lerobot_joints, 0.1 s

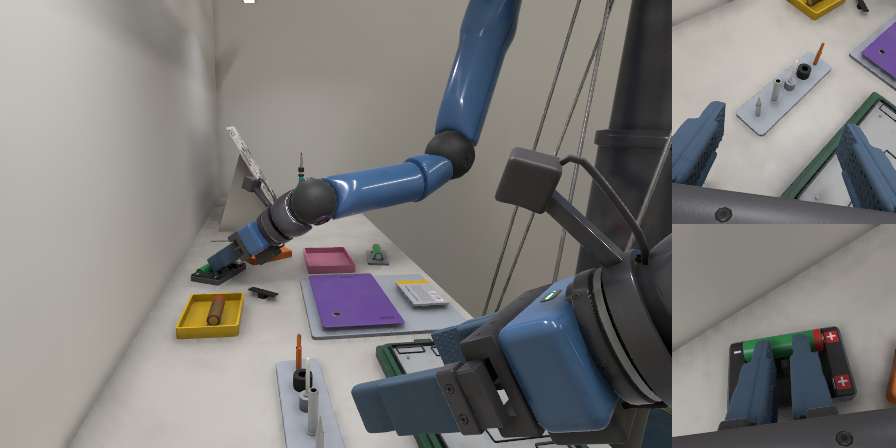R joints -12 9 75 129 55 71, 620 -247 28, 64 -52 -57, -63 -78 0, 16. L joints 31 13 85 56 -99 93, 531 278 110, 36 -74 -57, -90 -44 0, 88. Torso joints 713. Base. Camera 680 489 277, -35 -91 -24, -93 36 3
{"right_j1.pos": -12.0, "right_j2.pos": 9.1, "right_j3.pos": 75.0, "right_j4.pos": 128.7, "right_j5.pos": 55.0, "right_j6.pos": 70.7, "right_grip.pos": 17, "left_j1.pos": 31.4, "left_j2.pos": 12.7, "left_j3.pos": 85.1, "left_j4.pos": 55.9, "left_j5.pos": -99.1, "left_j6.pos": 93.4, "left_grip.pos": 94, "t1.pos": 712.8, "forward.pos": 0.0, "left.pos": 0.0, "turn_left.pos": 0.0}

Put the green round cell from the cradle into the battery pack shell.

{"right_j1.pos": -12.0, "right_j2.pos": 9.0, "right_j3.pos": 75.9, "right_j4.pos": 129.1, "right_j5.pos": 55.5, "right_j6.pos": 69.9, "right_grip.pos": 17, "left_j1.pos": 31.4, "left_j2.pos": 12.7, "left_j3.pos": 85.1, "left_j4.pos": 55.9, "left_j5.pos": -99.1, "left_j6.pos": 93.4, "left_grip.pos": 94, "t1.pos": 712.8, "forward.pos": 0.0, "left.pos": 0.0, "turn_left.pos": 0.0}
